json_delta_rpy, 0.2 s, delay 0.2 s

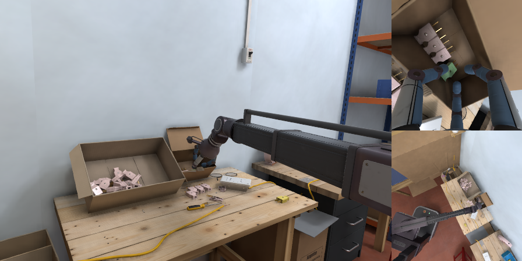R 603 -803 82, 47 -48 -74, -35 -87 34, 37, tips 0 -27 146, 22 13 146, -23 14 146. Camera 438 244 392, 17 -97 -16, -98 -18 5

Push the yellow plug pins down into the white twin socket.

{"arm": {"position": {"x": -13.2, "y": 12.9, "z": 17.9}, "rotation": {"roll": -4.0, "pitch": -3.9, "yaw": 0.1}, "grip": 0.27}}
